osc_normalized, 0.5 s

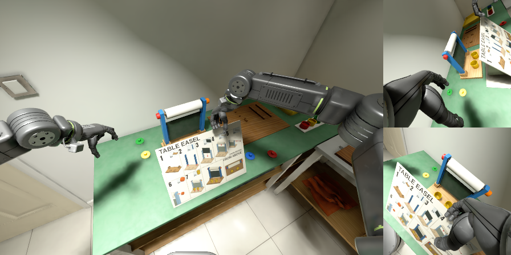R 536 -110 321, -41 -8 -91, 77 51 -39, 45, tips 13 10 104, 18 68 105, 3 68 105, -10 68 102, -23 71 91. L 444 299 331, 0 0 -100, -94 34 0, 68, tips 13 1 105, 20 -80 106, 5 -80 105, -9 -34 55, -18 -33 50. Base. Head 0 45. Camera 135 0 731, 71 0 -71, 0 -100 0

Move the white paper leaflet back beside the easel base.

[-0.099, -0.159, 0.033, 0.003, 0.007, -0.099, -0.12, 0.000, 0.000, 0.000, 0.000, 0.000, 0.000, 0.000, 0.000, 0.000, 0.000, 0.000, 0.000, 0.000, 0.000, 0.000, 0.000, 0.000, 0.000, 0.000, 0.000, 0.000, -0.70, 0.000, 0.000, 0.000, 0.000, 0.000, 0.000, 0.000, 0.000, 0.000, 0.000, 0.000, 0.000, 0.000, 0.000, 0.000, 0.000, 0.000, 0.000, 0.000, 0.000]
